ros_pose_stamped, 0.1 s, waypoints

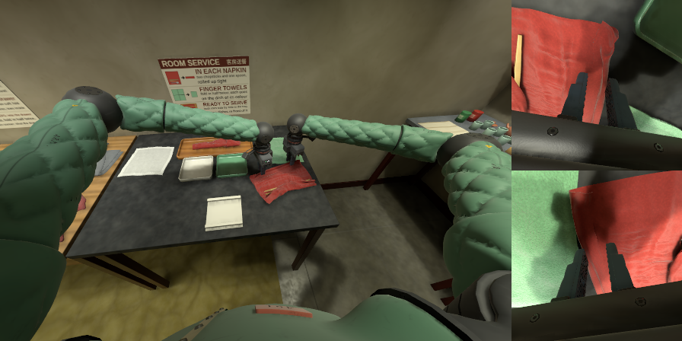R 749 -263 841, 0 0 -100, -96 -27 0, 24. L 703 -109 841, 0 0 -100, 96 27 0, 23. Base. Head -7 46. Camera 145 -14 1433, 68 -8 -72, -12 -99 0
right_pose: {position: {x: 0.7490, y: -0.2627, z: 0.8414}, orientation: {x: 0.798, y: -0.603, z: -0.001, w: 0.000}}
right_gripper: {position: 0.0239}
left_pose: {position: {x: 0.7032, y: -0.1093, z: 0.8407}, orientation: {x: -0.606, y: -0.795, z: -0.001, w: 0.000}}
left_gripper: {position: 0.0232}
base: {forward: 0.0000, left: 0.0000, turn_left: 0.000}
head: {pan: -0.122, tilt: 0.800}

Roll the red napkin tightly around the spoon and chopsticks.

right_pose: {position: {x: 0.7501, y: -0.2468, z: 0.8320}, orientation: {x: 0.791, y: -0.612, z: -0.002, w: 0.002}}
right_gripper: {position: 0.0218}
left_pose: {position: {x: 0.7040, y: -0.1036, z: 0.8325}, orientation: {x: -0.606, y: -0.795, z: -0.001, w: 0.000}}
left_gripper: {position: 0.0216}
base: {forward: 0.0002, left: -0.0008, turn_left: 0.000}
head: {pan: -0.123, tilt: 0.800}
